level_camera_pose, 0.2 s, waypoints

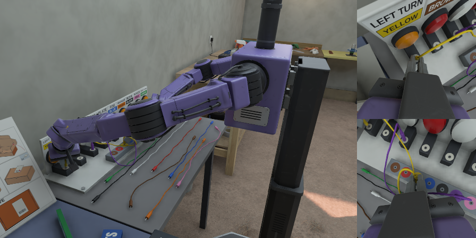R -203 565 1070, -62 77 -13, -20 0 98, 9. L -398 565 864, -25 83 49, 89 0 46, 10. Base. Camera 634, 2 40 92, 100 -4 0
R449641518438577487480500598009 L401641466475583549589500546010 B500500500

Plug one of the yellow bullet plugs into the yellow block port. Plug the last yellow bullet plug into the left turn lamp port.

R449647518441580487480501598000 L400647466476585546589500546000
